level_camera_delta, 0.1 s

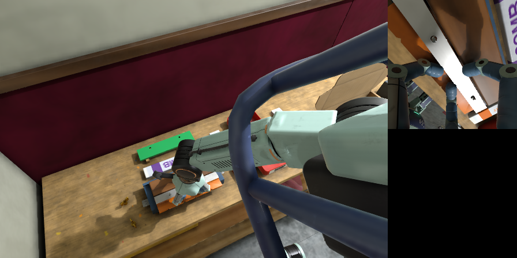R -41 738 346, -7 99 15, 58 -9 81, 30, tips 0 -23 132, 22 13 132, -19 9 132. Base. Camera 783, -2 77 63, 100 3 0

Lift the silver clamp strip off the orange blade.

R500496501500500500485t500502499i495497498m503501499
